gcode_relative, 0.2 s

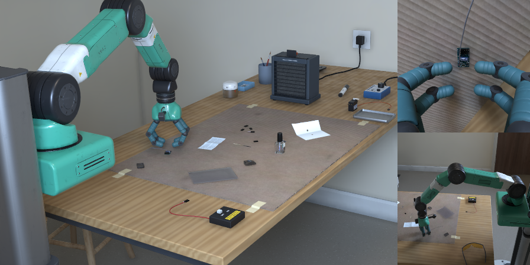R 645 123 17, 0 0 -100, -47 88 0, 27, tips 18 -22 131, 18 22 131, -18 22 131, -18 -22 131. Camera -916 -1122 752, 77 55 -33, 57 -82 -4

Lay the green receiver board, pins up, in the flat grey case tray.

G91 G1 X0.0 Y-0.2 Z-5.2
